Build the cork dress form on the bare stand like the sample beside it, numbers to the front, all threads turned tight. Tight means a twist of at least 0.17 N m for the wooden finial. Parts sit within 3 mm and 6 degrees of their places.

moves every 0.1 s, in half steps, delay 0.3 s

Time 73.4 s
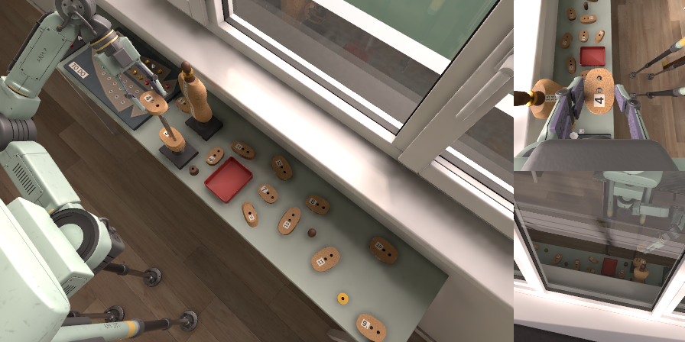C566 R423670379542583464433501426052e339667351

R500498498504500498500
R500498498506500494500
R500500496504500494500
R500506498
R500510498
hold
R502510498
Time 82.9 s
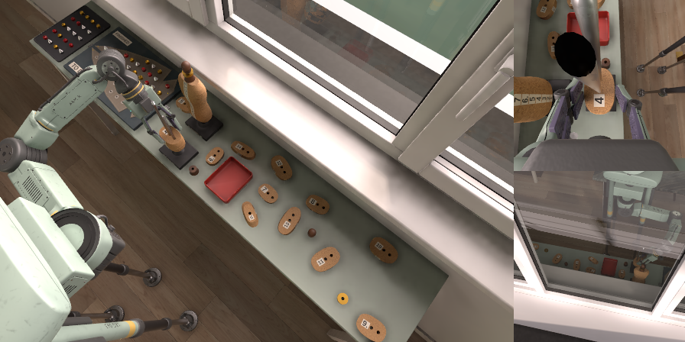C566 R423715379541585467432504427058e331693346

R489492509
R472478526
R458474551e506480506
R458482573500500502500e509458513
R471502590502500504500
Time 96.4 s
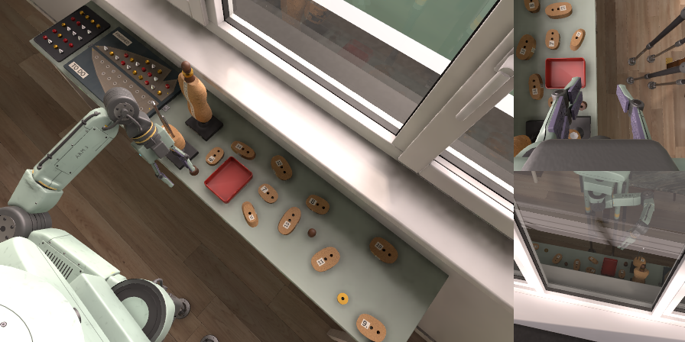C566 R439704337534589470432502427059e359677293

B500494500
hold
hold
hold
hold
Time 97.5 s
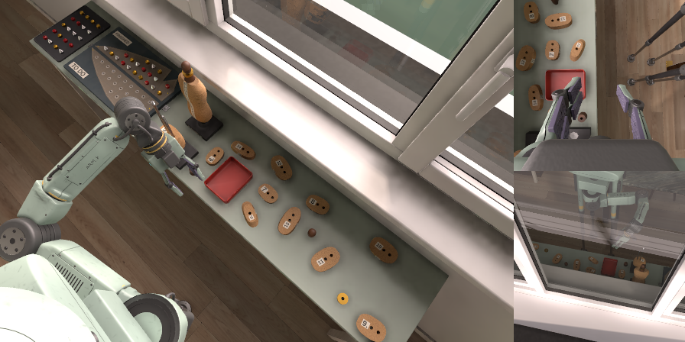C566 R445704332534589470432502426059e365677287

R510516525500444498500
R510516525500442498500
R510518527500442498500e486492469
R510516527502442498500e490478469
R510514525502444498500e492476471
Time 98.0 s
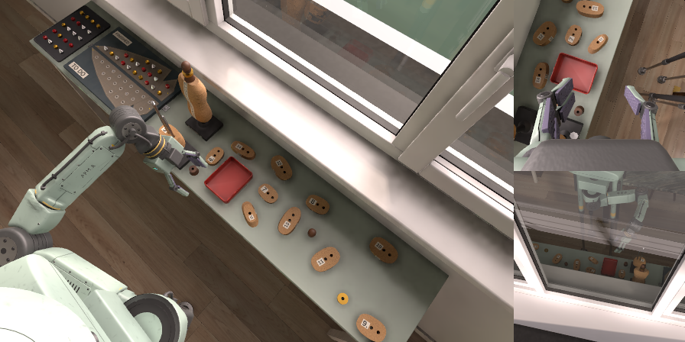C566 R447707337544589485466501406085e362676281

R510516525502442498500e494480475
R508516525502444498500e495502488
R508516525502442498500e496522500
R510516525500442498500e499518508
R510516525500442498500
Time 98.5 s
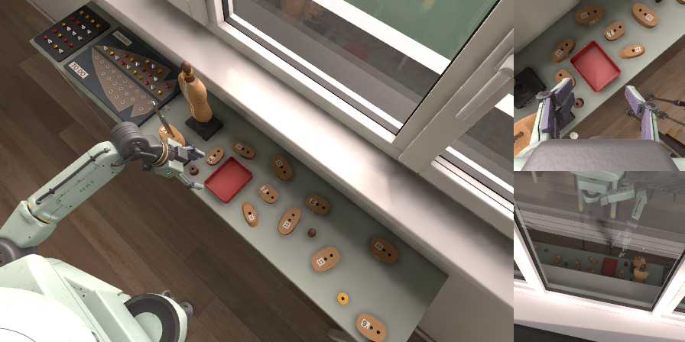C566 R450712344546588511519502402085e359671274

R508516525502444498500
R508516525502442498500
R508516525502442498500
R508516525502442500500e528450532
R506514525502444500500e535452539
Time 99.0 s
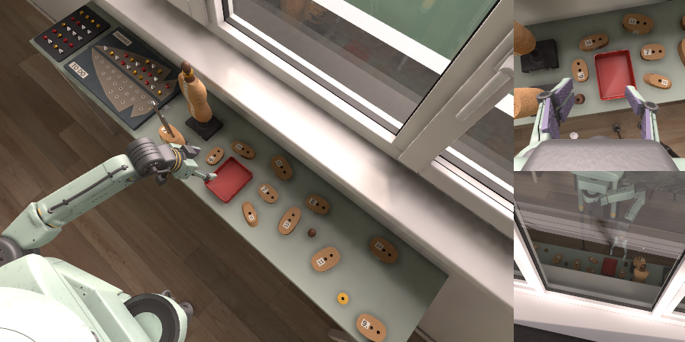C566 R453716351535588534567502425085e360671275

R508516523502442500500e538460547
R508516523502442498500e544476556
R508514525502442500500e543506568
R506516525502442500500e545516570
R506518523502442500500e553504566
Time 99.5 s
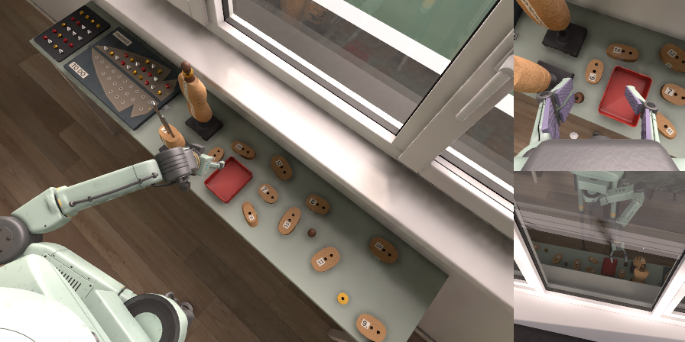C566 R455721357513587548595503470085e368660285

R508514523502442500500e559490561
R508514523502442500500e563492559
R508516523502442500500e568498558
R508518521502444500500e568504554
R508516521502444500500
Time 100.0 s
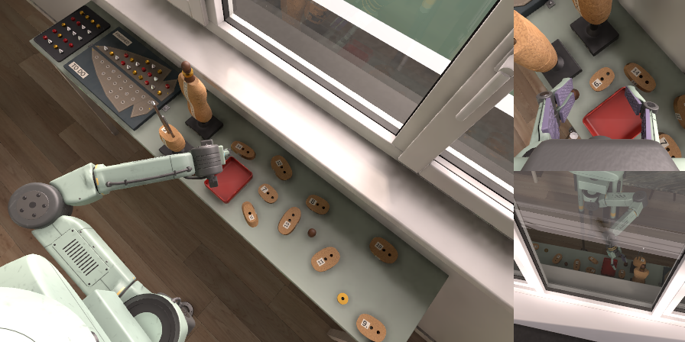C566 R457725365483586548596503529085e385659305

R508514521502446500500
R507512517502456502500e551510534
R503510510500470502500e541492519
R502504504500484500500e523488508
hold
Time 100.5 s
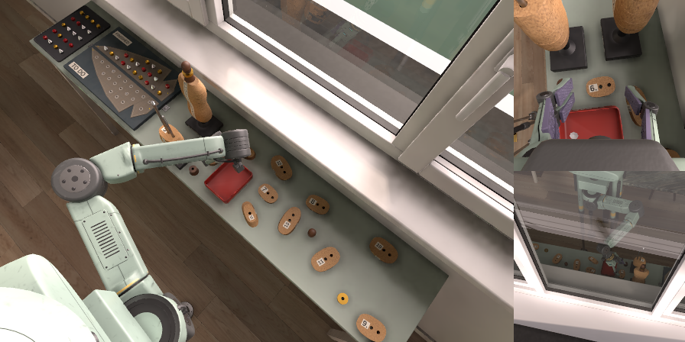C566 R459730370461586534569503572085e401662317

R500500500
R500500500500500500500
R500504502
R494522504
R487542507
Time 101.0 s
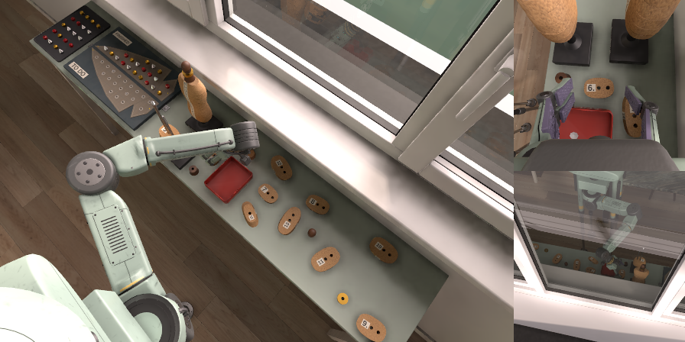C566 R460731371457585530561503579085e404660318

R485550509
R487548509e496520504
R489538507
R494526504
R498512502
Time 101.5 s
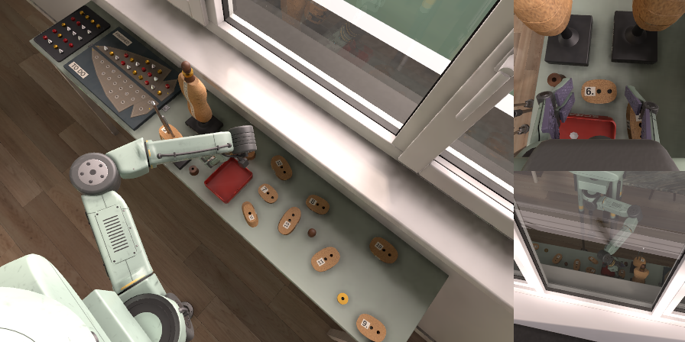C566 R457740373457585530561503579085e403666319

hold
hold
R500500500500498500482
hold
R500500500500500500500
hold
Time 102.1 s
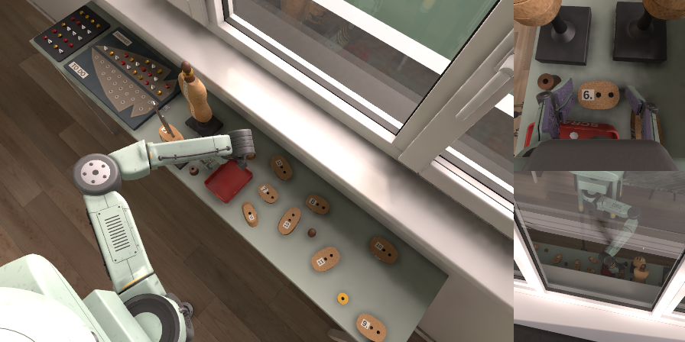C566 R456744373457585530561503579085e402667320

hold
hold
R504484496
R509458493500500500496
R513442491
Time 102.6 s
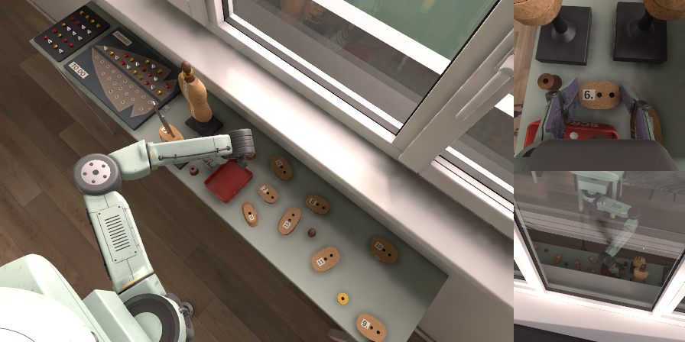C566 R456744373457585530561503579070e403667320

R513440489e507466493
R511456493e505468492
R504478496e502484496
hold
hold
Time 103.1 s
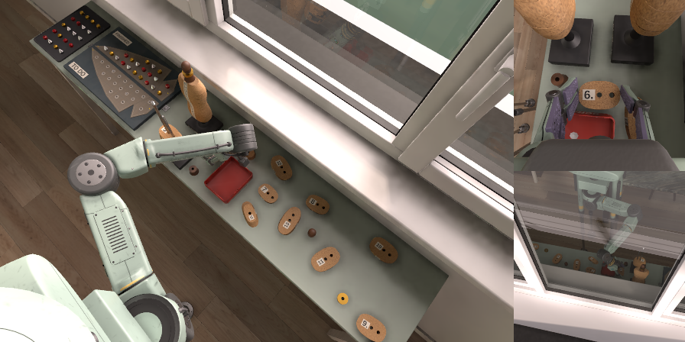C566 R459732371457585530561503579070e403660318

hold
hold
R500478506500514500500
R495452512500528500500
R491426515500542500500
R488414519500550498500e445490461
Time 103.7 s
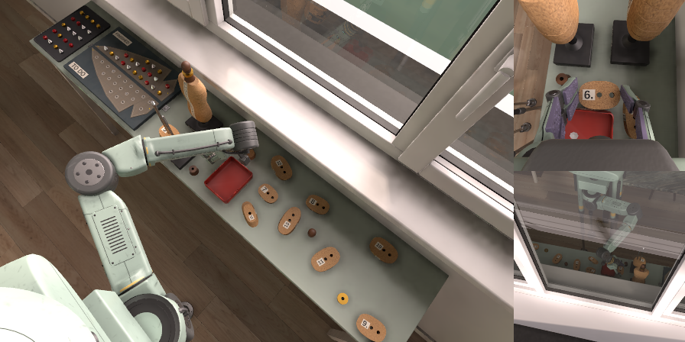C566 R459730371457585530562503579070e403659317

R486406521500554500500e441498459
R484408523502552500500e447496458
R482408521502554500500e449514464
R478410520502554500500e449522466
R472414520502554500500e455514464
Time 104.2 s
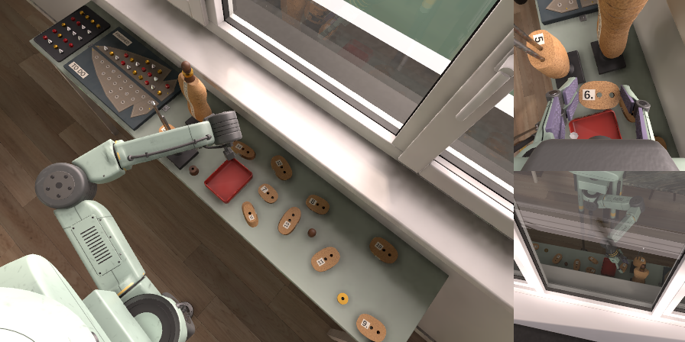C566 R456709376475585545589502545070e389656307

R470418520502554500500e459508463
R466424519502554498500
R460428519500556498500
R453436514500556500500
R447446508502554500500
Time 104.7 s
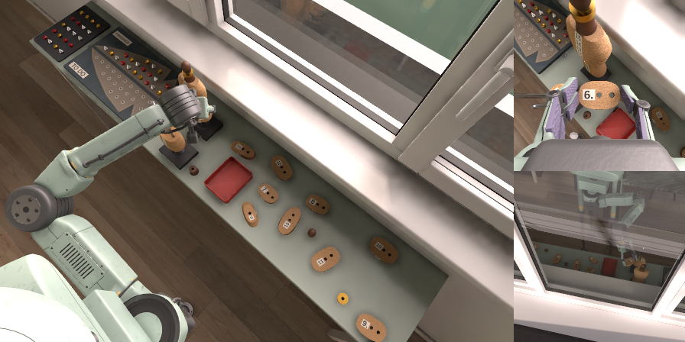C566 R450687381498585553600502502070e379659299

R442452503502552500500e481520484
R438460499500550500500e485512485
R446468496500542500500e489500485
R464480497500528500500e496496494
R480490498500514500500
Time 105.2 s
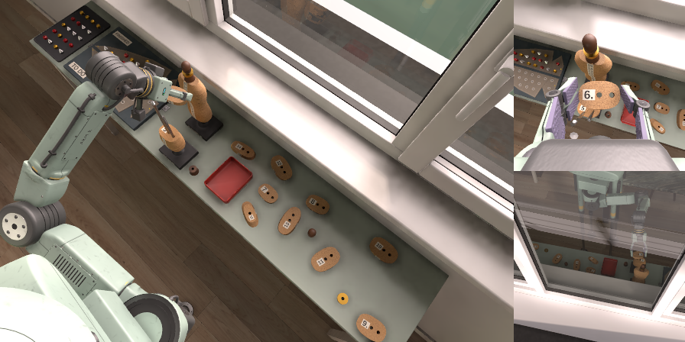C566 R437670384525584548588501453070e373665294

hold
hold
R500500500500500502500
hold
hold
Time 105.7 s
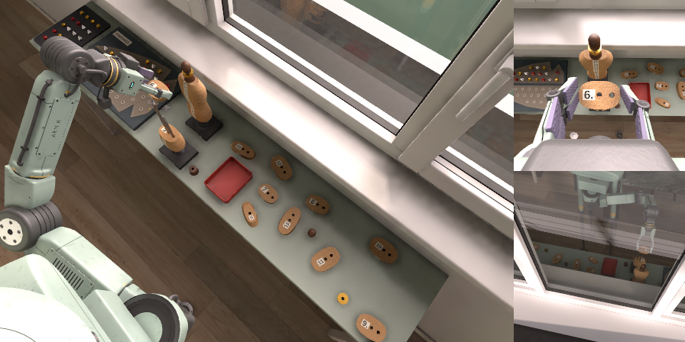C566 R428665383537584541575500434070e371666292

hold
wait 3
R487500483
R476500468
R476508470
R487518485
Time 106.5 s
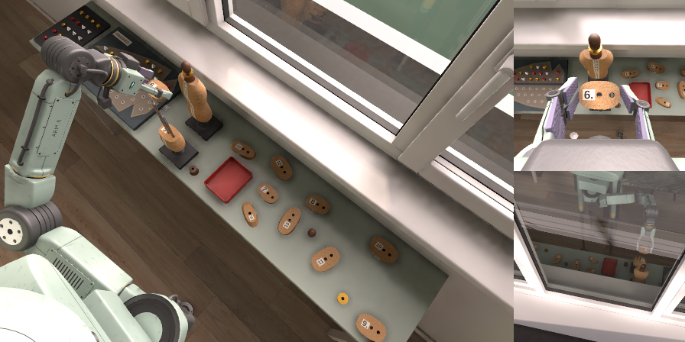C566 R428665383536584541575501434070e371665293

R496522496498502500500
R498518498e494506494
hold
R500502500
hold
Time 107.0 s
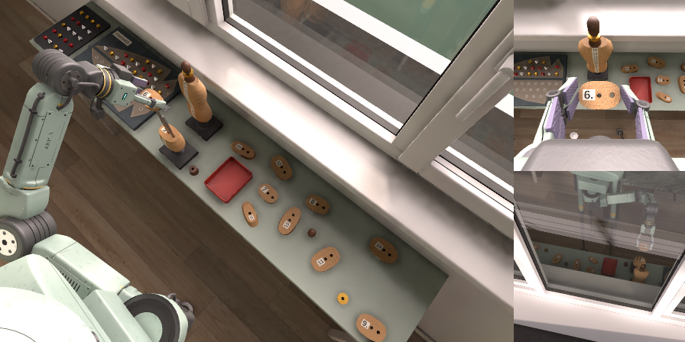C566 R424668378536584541575500433070e367669288

hold
R500512500
R500520500
R500516500
hold
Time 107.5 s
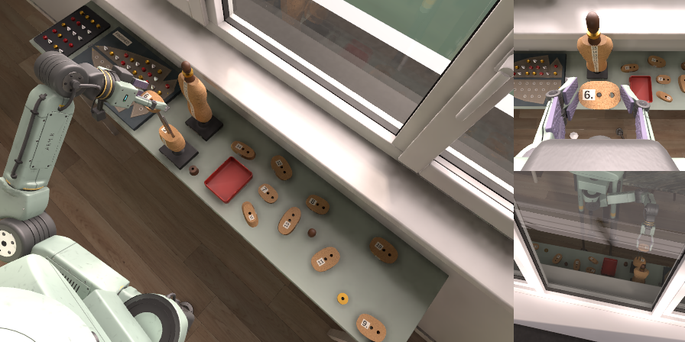C566 R424669378536584540574500433070e367669287

hold
hold
R500528500500500504500
R502556500499500508500
R502574500e487534487
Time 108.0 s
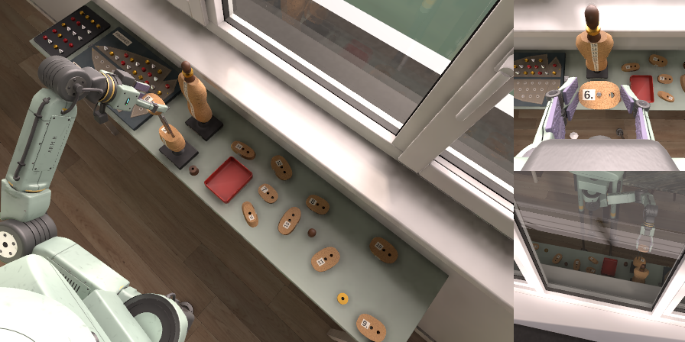C566 R424672378536584541574500433070e366671287

R500578500e483540481
R498582500
R500582500500500500500
R500580500
R500578500
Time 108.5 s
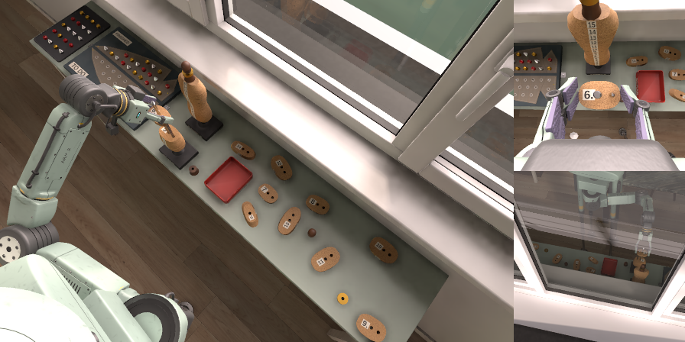C566 R424689378533585540574503433070e364678285

R500562500e493532485
R500540500e497516492
R498518498e498506496
hold
hold
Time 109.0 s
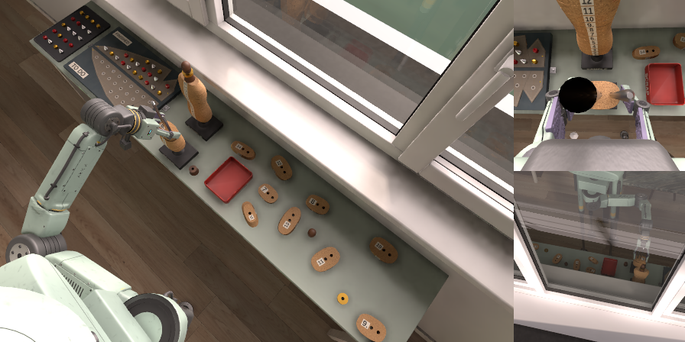C566 R424708378533585541575503433070e362691282

hold
R500500500500500500511
hold
hold
hold
hold
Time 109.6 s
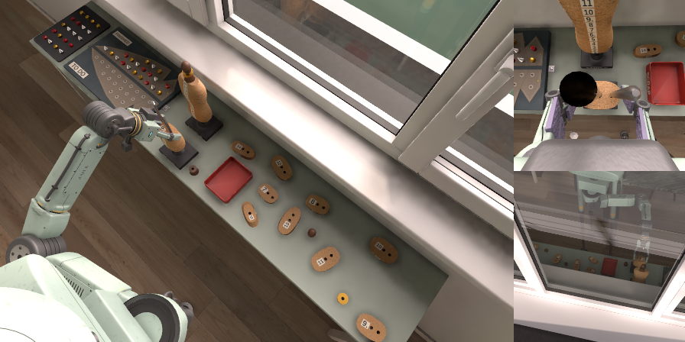C566 R424709378533585541575503433073e361692281

hold
R491492489
R472478470
R474466444500498500505
R498462424498496502500e487514467
R537472419498494504500e495524486
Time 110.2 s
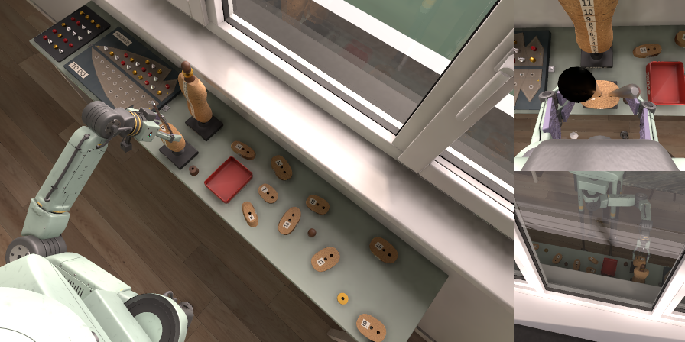C566 R423708376533585541575503433081e360692278

R576490426498492504500
R602510434498492502500
R612526435498494500500e510492525
R611538437500498500500e510500529
R607540438502502498500e515504535
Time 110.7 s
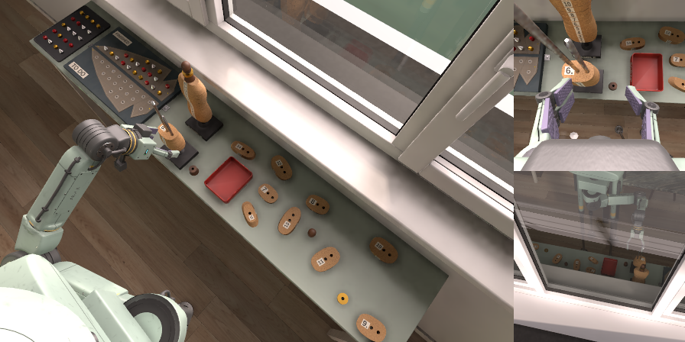C566 R428701359530586542578504437086e358694274

R611542443502508496500e522508546
R610540451504514496500e534506557
R613546461504516498500e544508572
R616552475502514500500e555504585
R613556489500512500500e569502588
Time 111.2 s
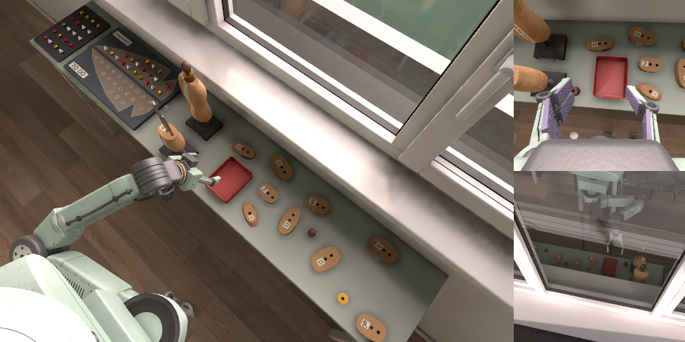C566 R458711342529585543578505438086e363694283

R613558495498512500500e581506587
R600552500498510502500
R574540502
R546526502500504500500
R520510502
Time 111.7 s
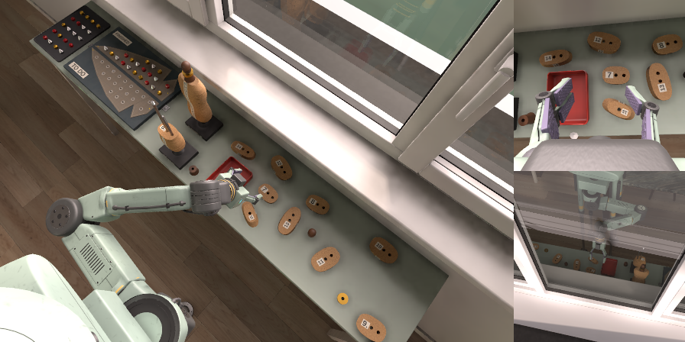C566 R489725335534585540570506429086e380695306

hold
hold
hold
hold
R504520504
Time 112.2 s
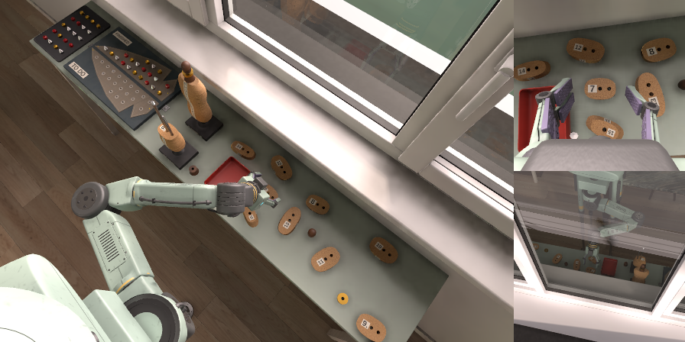C566 R500731335535585539567506426086e389696314

R507542509
R509552511
R509548509e502518500
R507536507e502512500
R504524504
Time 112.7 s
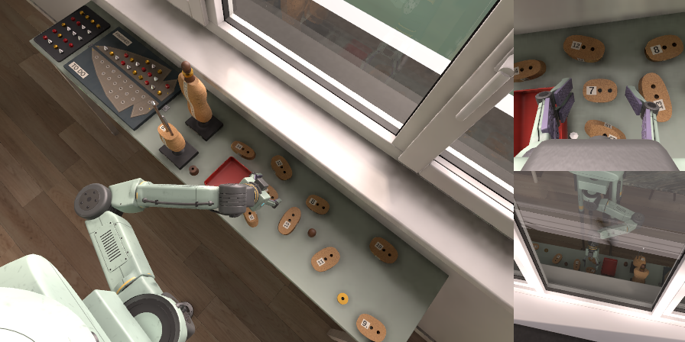C566 R501738337535585539567506426086e390701314

R502512502
hold
hold
R500500500500500500481
hold
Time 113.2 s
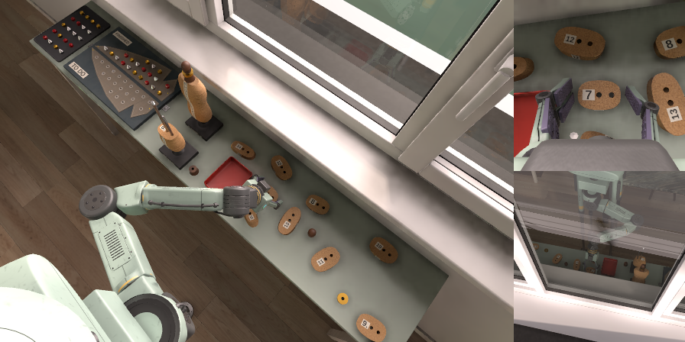C566 R502744338535585539567506426086e391703313

hold
hold
hold
hold
R498494500
R494472496500500500495
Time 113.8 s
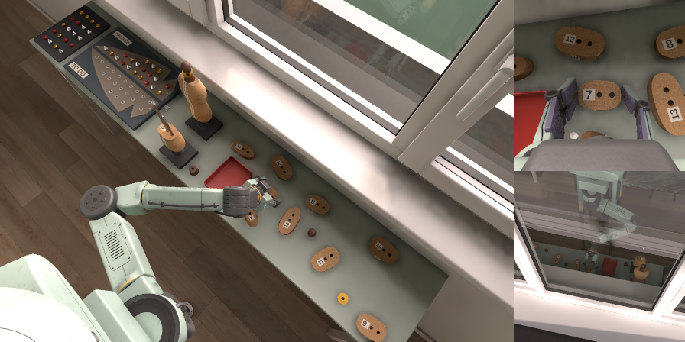C566 R502744338535585539567506426071e391703313

R489448489
R487438489
R489446491
R494470494e494478500
R498490498
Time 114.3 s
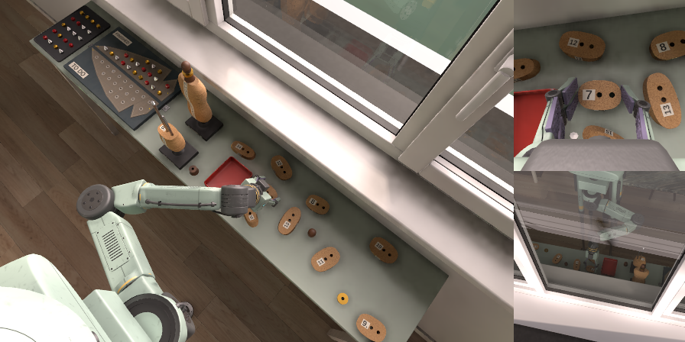C566 R501738337535585539567506426071e390701313

hold
hold
R477478506500498500500
R453452514500496500500
R430430522500494502500
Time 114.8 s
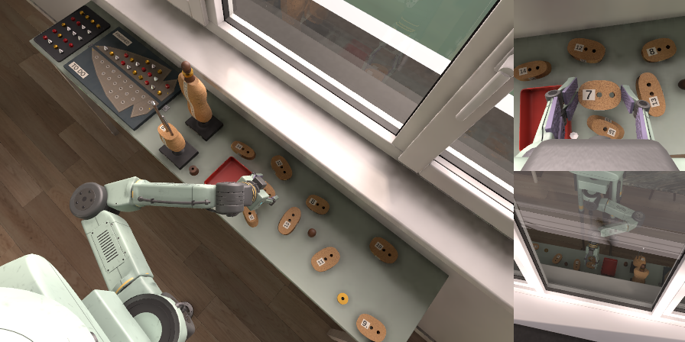C566 R499731336535585539567506426071e389696313

R418418527500492502500
R415412531500492502500e450464454
R413408537500494502500e454464454
R414408541
R418410546500498500500
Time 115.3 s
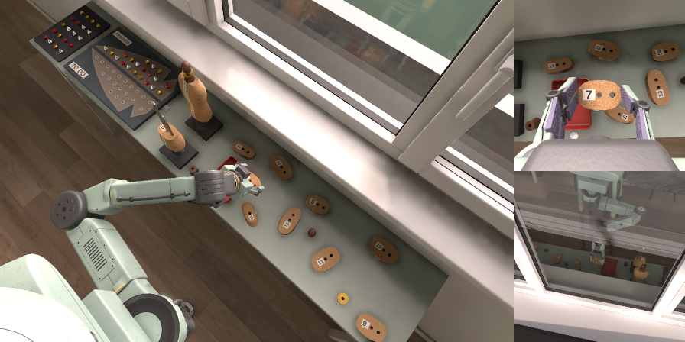C566 R484715341533585541571506430071e377689303

R416412547502498500500e476474468
R414412545e478466468
R414412545502496500500
R412414545502496500500
R414422547502496500500
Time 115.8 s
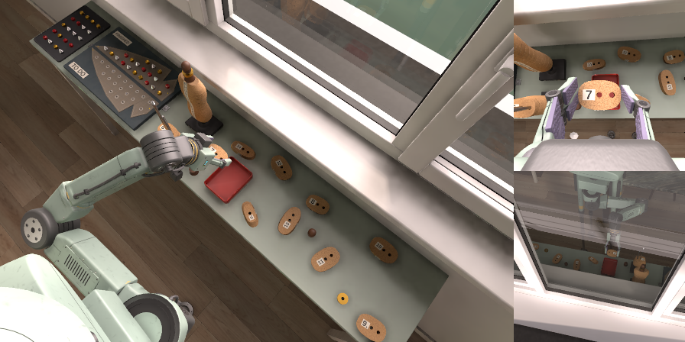C566 R463693351532585541572506431071e370684295

R411426555e497470490
R413440565504498500500e500470494
R416458572e504480500
R435486561504500500500e506496506
R458508545e502508504
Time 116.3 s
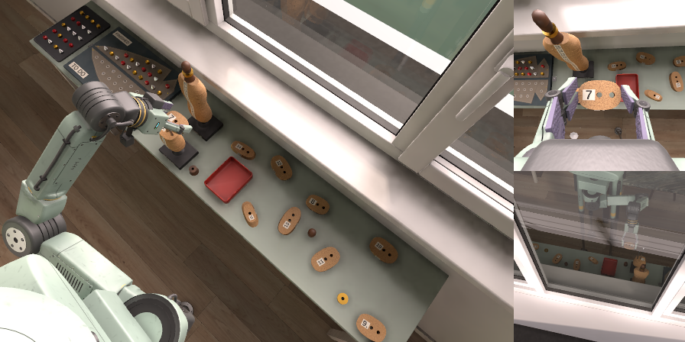C566 R439670364532585543574507433071e368675291

R482518523
R495518508
R500518500
R500516500
R500510500
